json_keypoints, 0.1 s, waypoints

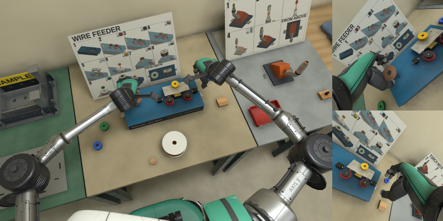R 564 -342 172, 0 -1 -100, 100 -3 0, 44, tips 15 17 124, 24 76 125, 6 76 126, -10 41 66, -22 39 59. L 585 -77 128, 2 0 -100, -98 22 -2, 46, tips 15 -16 124, 24 -78 126, 7 -77 125, -10 -42 58, -22 -42 52. Camera 111 -97 986, 41 -9 -91, -28 -96 -3
{"right": {"points": [564.2, -341.5, 292.4, 532.0, -341.1, 172.5, 595.7, -343.3, 172.3], "thumb": [14.9, 17.1, 124.2], "index": [23.8, 75.6, 125.0], "middle": [6.2, 75.9, 125.5], "ring": [-9.6, 40.5, 66.0], "little": [-21.7, 38.9, 59.5]}, "left": {"points": [583.0, -76.8, 247.8, 552.8, -70.2, 127.2, 617.6, -84.5, 128.4], "thumb": [15.3, -16.2, 124.2], "index": [23.7, -77.7, 125.6], "middle": [6.5, -77.4, 125.3], "ring": [-10.3, -41.9, 57.7], "little": [-21.7, -41.5, 52.3]}}

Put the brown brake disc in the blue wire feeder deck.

{"right": {"points": [563.9, -341.9, 292.9, 531.5, -341.4, 173.0, 595.6, -343.7, 172.8], "thumb": [15.0, 17.2, 124.2], "index": [23.6, 75.5, 125.0], "middle": [5.4, 76.7, 125.5], "ring": [-9.7, 39.8, 65.5], "little": [-21.5, 38.9, 59.6]}, "left": {"points": [581.6, -77.2, 241.0, 558.4, -72.1, 120.5, 609.0, -83.8, 121.5], "thumb": [15.8, -20.7, 124.2], "index": [23.0, -75.0, 125.5], "middle": [6.5, -75.1, 125.1], "ring": [-9.7, -41.0, 58.4], "little": [-20.7, -40.4, 54.4]}}
